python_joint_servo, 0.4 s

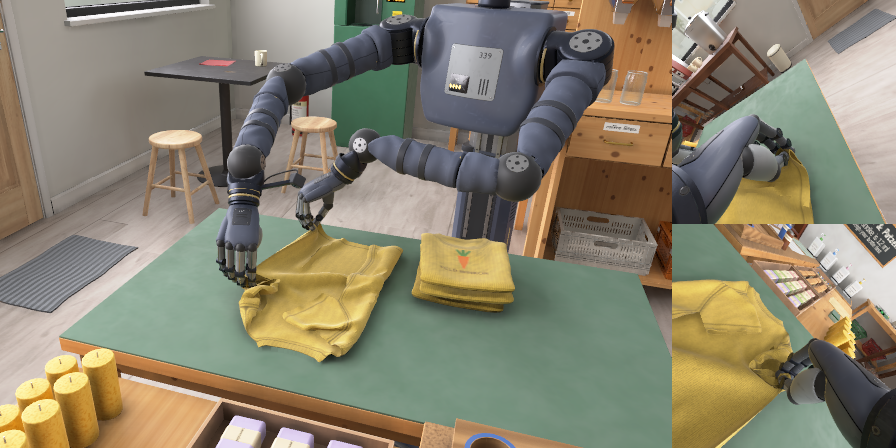R joints 72 27 -93 55 91 -33 -13, 705 -150 35, 3 3 -100, 80 60 4, 0, tips 14 51 120, 21 59 127, 4 57 126, -13 49 122, -28 51 109. L joints 55 0 -82 86 37 -61 29, 445 -193 42, 0 0 -100, -55 83 0, 0, tips 13 -50 120, 25 -55 125, 3 -57 126, -13 -51 123, -28 -51 110. Torso joints 695. Base. Camera 1354 510 583, -74 -52 -43, -59 80 3
right.servo_j([1.263, 0.476, -1.618, 0.967, 1.592, -0.583, -0.220])
right.gripper.move(0.000)
right.move_thumb(0.014, 0.051, 0.120)
right.move_index(0.021, 0.059, 0.127)
right.move_middle(0.004, 0.057, 0.126)
right.move_ring(-0.013, 0.049, 0.122)
right.move_little(-0.028, 0.051, 0.109)
left.servo_j([0.956, 0.004, -1.429, 1.502, 0.650, -1.069, 0.510])
left.gripper.move(0.000)
left.move_thumb(0.013, -0.050, 0.120)
left.move_index(0.025, -0.055, 0.125)
left.move_middle(0.003, -0.057, 0.126)
left.move_ring(-0.013, -0.051, 0.123)
left.move_little(-0.028, -0.051, 0.110)
torso.move(0.695)
base.move(0.000, 0.000, 0.000)

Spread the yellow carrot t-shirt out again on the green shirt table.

right.servo_j([1.225, 0.487, -1.537, 0.887, 1.700, -0.607, -0.431])
right.move_thumb(0.019, 0.072, 0.107)
right.move_index(0.020, 0.036, 0.117)
right.move_middle(0.005, 0.045, 0.121)
left.servo_j([1.000, -0.086, -1.501, 1.387, 0.650, -1.016, 0.580])
left.move_thumb(0.019, -0.071, 0.107)
left.move_index(0.020, -0.037, 0.117)
left.move_middle(0.004, -0.045, 0.121)
left.move_ring(-0.013, -0.049, 0.122)
torso.move(0.696)
